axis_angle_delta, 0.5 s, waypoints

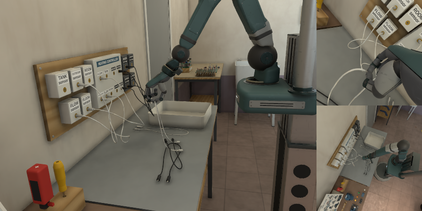R 495 125 264, 1 2 -100, 98 22 1, 0, tips 17 43 106, 19 56 107, 7 45 63. Base. Camera 173 1136 566, 28 -92 -28, -96 -28 -5

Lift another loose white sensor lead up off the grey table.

position: -1.0 -1.6 11.0; rotation: 0.51 0.12 -0.85 13.5; gripper: 0.0; thumb: 0.1 0.7 -0.4; index: 0.1 -0.5 -0.3; middle: 0.0 0.0 0.0
base: 0.0 0.0 0.0
